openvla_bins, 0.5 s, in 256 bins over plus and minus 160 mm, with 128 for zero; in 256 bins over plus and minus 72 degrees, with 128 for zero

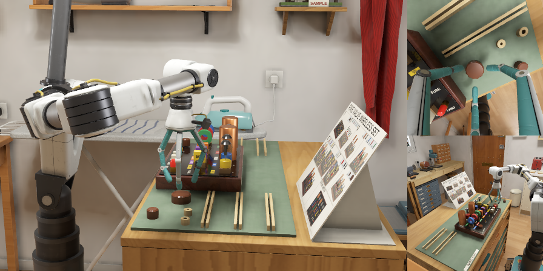R -62 124 1463, -1 97 23, -90 9 -43, 62, tips 0 -38 200, 32 18 200, -32 19 200. Base. Camera 527, 1 -97 -23

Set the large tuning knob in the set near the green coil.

128 152 134 128 128 128 92 128 128 128 128 128 128 128 128 128 128 128 128
